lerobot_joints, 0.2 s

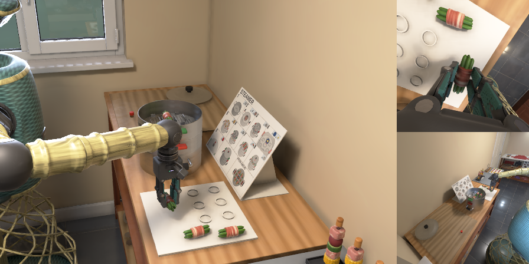R joints 131 63 47 114 -76 -78 -66, 652 -374 99, 0 1 -100, -94 -34 -1, 31. Torso joints 578. Base. Camera 598 -1535 927, 11 88 -45, 99 -11 3
{"j1.pos": 131.1, "j2.pos": 62.9, "j3.pos": 47.1, "j4.pos": 114.4, "j5.pos": -75.9, "j6.pos": -77.9, "j7.pos": -66.4, "grip.pos": 28, "t1.pos": 578.4, "forward.pos": 0.0, "left.pos": 0.0, "turn_left.pos": 0.0}

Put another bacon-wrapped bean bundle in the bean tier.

{"j1.pos": 132.1, "j2.pos": 59.2, "j3.pos": 49.7, "j4.pos": 113.6, "j5.pos": -72.4, "j6.pos": -79.9, "j7.pos": -63.2, "grip.pos": 26, "t1.pos": 579.1, "forward.pos": 0.0, "left.pos": 0.0, "turn_left.pos": 0.0}
